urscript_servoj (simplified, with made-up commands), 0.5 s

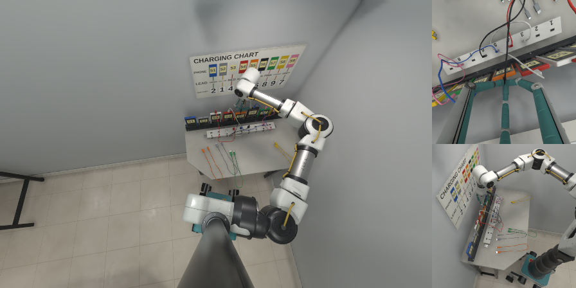R joints 97 22 -99 88 92 -82 6, 652 -39 182, 8 0 -100, 50 87 4, 0, tips 0 -4 200, 5 5 199, -3 6 200. Torso joints 430. Base. Camera 38 6 1079, 35 7 -93, 20 -98 0
servoj([1.6883, 0.3873, -1.7242, 1.5406, 1.6012, -1.4295, 0.1020])
rq_move(255)
set_thumb([0.000, -0.004, 0.200])
set_index([0.005, 0.005, 0.199])
set_middle([-0.003, 0.006, 0.200])
set_torso([0.430])
set_base([0.000, 0.000, 0.0000])

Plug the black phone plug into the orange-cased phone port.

servoj([1.6902, 0.3655, -1.7182, 1.5032, 1.6100, -1.4411, 0.0850])
rq_move(226)
set_thumb([0.000, 0.012, 0.193])
set_index([-0.013, -0.008, 0.190])
set_middle([0.016, -0.009, 0.190])
